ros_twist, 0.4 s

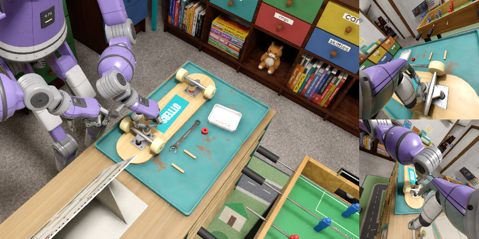R 332 -139 178, 0 0 -100, 50 87 0, 75, tips 15 2 124, 23 91 125, 7 92 125, -10 40 66. L 421 27 66, 0 -1 -100, -73 -68 0, 2, tips 18 -34 106, 19 -57 108, 6 -45 63, -10 -43 56. Base. Camera 827 -478 967, -30 53 -79, 80 59 9

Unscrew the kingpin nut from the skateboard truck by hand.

right_twist: {linear: {x: 0.000, y: 0.000, z: 0.000}, angular: {x: 0.00, y: 0.00, z: 0.00}}
right_gripper: {position: 0.075}
right_thumb: {thumb_x: 0.000, thumb_y: 0.000, thumb_z: 0.000}
right_index: {index_x: 0.000, index_y: 0.000, index_z: 0.000}
right_middle: {middle_x: 0.000, middle_y: 0.000, middle_z: 0.000}
right_ring: {ring_x: 0.000, ring_y: 0.000, ring_z: 0.000}
left_twist: {linear: {x: 0.003, y: 0.000, z: 0.000}, angular: {x: -0.01, y: 0.00, z: -0.34}}
left_gripper: {position: 0.002}
left_thumb: {thumb_x: -0.003, thumb_y: 0.023, thumb_z: 0.010}
left_index: {index_x: -0.003, index_y: -0.024, index_z: 0.013}
left_middle: {middle_x: 0.000, middle_y: 0.000, middle_z: 0.000}
left_ring: {ring_x: 0.000, ring_y: 0.000, ring_z: 0.000}
cmd_vel: {linear: {x: 0.000, y: 0.000}, angular: {z: 0.000}}
